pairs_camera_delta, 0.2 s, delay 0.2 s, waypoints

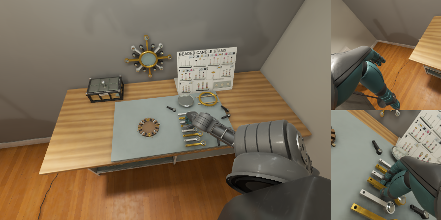R 143 90 892, -1 59 81, -14 -80 58, 6, tips 15 37 125, 24 58 126, 6 58 125, -10 40 62. L -404 250 279, 0 59 81, 93 30 -22, 96, tips 15 12 123, 21 -106 124, 4 -106 125, -13 -107 122. Base. Head -68 54. Camera 815, 0 -59 -81

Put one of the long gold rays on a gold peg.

R: position x=-25 y=-20 z=-23 rotation rx=+0.0 ry=-0.3 rz=-0.4 grip=-6 thumb thumb_x=+1 thumb_y=+10 thumb_z=-3 index index_x=-1 index_y=-5 index_z=-2 middle middle_x=+0 middle_y=-5 middle_z=-2 ring ring_x=+0 ring_y=+0 ring_z=-3 | L: position x=+0 y=+0 z=+0 | base forward=+0 left=+0 turn_left=+0.0
